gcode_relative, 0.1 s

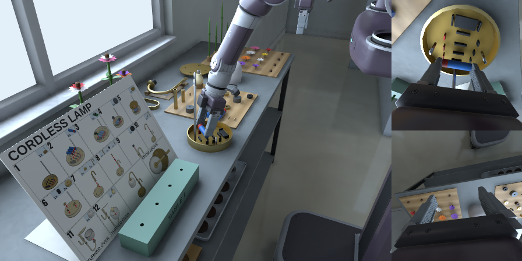R 340 -414 1054, 0 0 -100, 0 100 0, 94. L 530 199 853, 18 20 -96, -72 70 1, 64. Base. Camera 185 1018 1421, 35 -76 -55, -91 -42 0

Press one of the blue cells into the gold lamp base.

T1 G91 G1 X0.1 Y-0.3 Z-0.2
T2 G91 G1 X-1.1 Y0.9 Z-3.1 A-2.1 B-2.1 C-0.1 S59.7
